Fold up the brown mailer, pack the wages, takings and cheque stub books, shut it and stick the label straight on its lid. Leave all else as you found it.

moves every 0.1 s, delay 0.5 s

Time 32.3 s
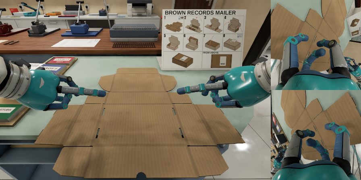C535 R547556317463578551499555416000t500488620i539500623m500483587r404500608e620529241 L460556317538573557501438579000t500512619i534500623m500517587r403500607e386534241 E501535

R525504543511499498500 L536496472488501499500
R524505543511499498500 L535497471488500499500
R524506543511499499500 L535498471488500499500
R524507543511499499500 L536500472488501499500
R523508543511499498500 L535503473488501499500
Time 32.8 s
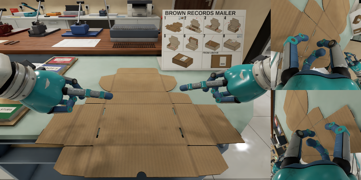C536 R553557327463573557501561421000t500488620i539500623m500483587r404500608e621527243 L468555310539578550501446584000t500512619i534500623m500517587r403500607e393537245 E501535

R521510543511498498500 L535506472489501499500
R519512541510498499500 L532511474489500499500e520502507
R513514534508499499500e488490526 L524516480492500499500e509500505
R506517527507500499500e485492524 L516520487495500499500
R503516522506500499500e481497520 L512522490496500499500
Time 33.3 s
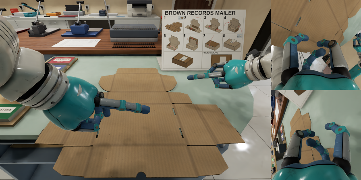C536 R568562354463560571505577437000t500488620i539500623m500483587r404500608e619523251 L490555293541587529500469595000t500512619i534500623m500517587r403500607e411542249 E501535

R503510514 L507521494
R501503505501500499500 L502519498499500500500
L500518499
L500516501
L499515501
